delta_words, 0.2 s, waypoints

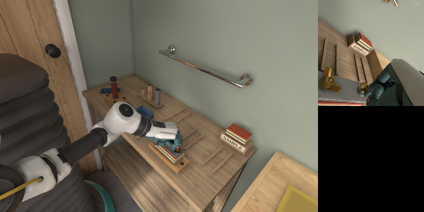R 67 481 420, 37 93 -9, 91 -34 25, 0, tips 21 44 80, 17 48 125, 6 43 74, -10 40 66, -22 38 59. Base. Camera 572, 2 59 81, 100 -4 0

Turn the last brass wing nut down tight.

R right 2 away 18t500500500i500501500m500500500r500500501l500500500 B500500500
